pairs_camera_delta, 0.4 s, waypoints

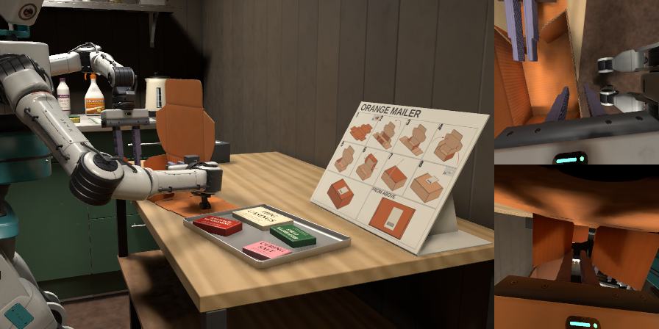R -204 5 1406, -44 -12 89, -90 9 -43, 17. L -340 7 1428, 8 100 4, -81 9 -58, 38. Base. Camera 1169, 0 -98 -19

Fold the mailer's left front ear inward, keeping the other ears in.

R: position x=-1 y=+5 z=+0 rotation rx=-0.4 ry=-0.1 rz=+0.2 grip=+1 | L: position x=+0 y=+6 z=+1 rotation rx=-0.1 ry=+0.0 rz=-0.1 grip=-38 | base forward=+0 left=+0 turn_left=+0.0
